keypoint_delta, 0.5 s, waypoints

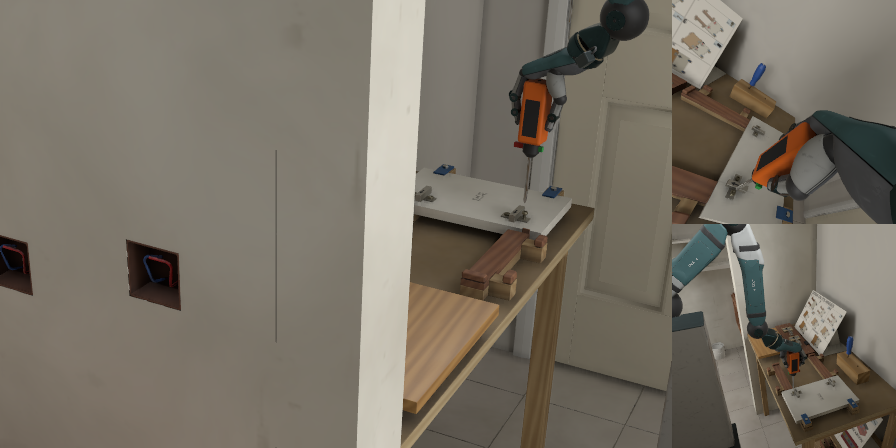R 350 605 1796, -11 99 -1, -75 -7 66, 35, tips 9 19 124, 24 67 125, 8 70 126. Base. Camera 825, 1 41 91, 100 -2 0

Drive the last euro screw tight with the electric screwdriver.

R505504502487499507510502490t508541485i497479493m498478491 B500500500
